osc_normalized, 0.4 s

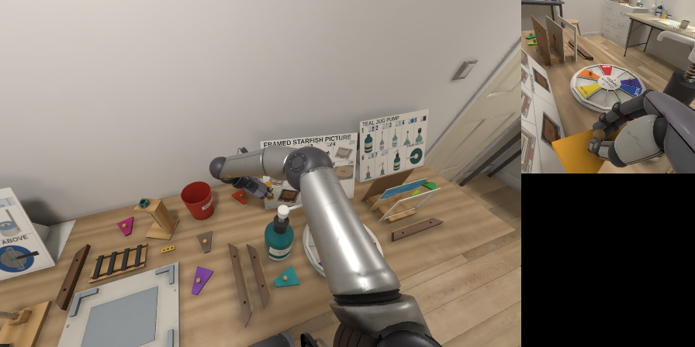R 537 -178 178, 37 -51 -78, -86 -51 -7, 9, tips 12 27 105, 20 47 105, 6 49 105, -8 32 51. Base. Camera 129 -25 700, 67 -21 -71, -30 -95 0

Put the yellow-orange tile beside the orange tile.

[-0.190, -0.652, -0.035, 0.095, 0.005, -0.440, 1.00, 0.000, 0.000, 0.000, 0.000, 0.000, 0.000, 0.000, 0.000, 0.000, 0.000, 0.000, 0.000, 0.000, 0.000, 0.000]
